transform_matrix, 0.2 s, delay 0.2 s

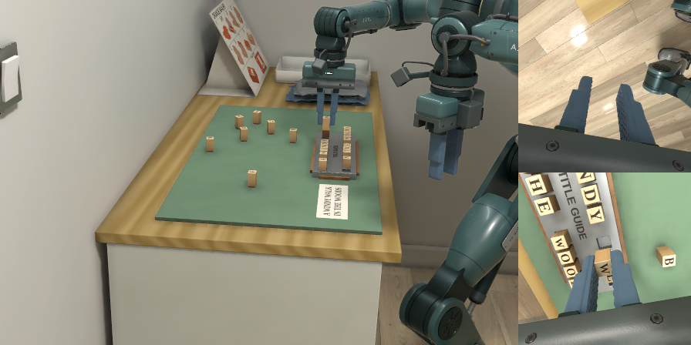R 197 -447 77, 1 0 -100, 67 -74 0, 15. L 414 6 149, 0 1 -100, -100 1 0, 27. Base. Camera 1353 629 562, -62 -69 -36, -75 66 2
right matrix: 0.745 0.667 0.010 0.197 0.667 -0.745 0.004 -0.447 0.010 0.004 -1.000 0.077; gripper: 0.015
left matrix: -0.013 -1.000 0.003 0.414 -1.000 0.013 0.008 0.006 -0.008 -0.003 -1.000 0.149; gripper: 0.027
base: 0.000 0.000 0.000

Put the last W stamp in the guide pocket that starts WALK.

right matrix: 0.745 0.667 0.009 0.199 0.667 -0.745 0.004 -0.446 0.010 0.003 -1.000 0.057; gripper: 0.011
left matrix: -0.013 -1.000 0.004 0.414 -1.000 0.013 0.008 0.006 -0.008 -0.003 -1.000 0.149
